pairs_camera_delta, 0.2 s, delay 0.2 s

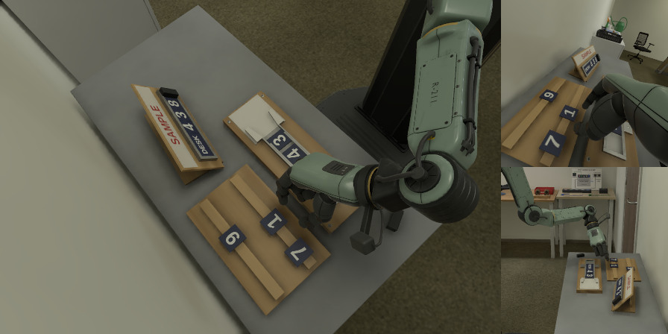R 83 79 597, -22 57 79, -64 -70 32, 21, tips 19 28 149, 20 84 150, 8 52 89, -13 48 79. Base. Camera 1457, -9 -37 -92

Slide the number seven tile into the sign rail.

position x=+8 y=+59 z=-19 rotation rx=-0.8 ry=-0.4 rz=-1.0 grip=+1 thumb thumb_x=+0 thumb_y=+0 thumb_z=+0 index index_x=+0 index_y=+0 index_z=+0 middle middle_x=+0 middle_y=+0 middle_z=+0 ring ring_x=+0 ring_y=+0 ring_z=-1 | base forward=+0 left=+0 turn_left=+0.0
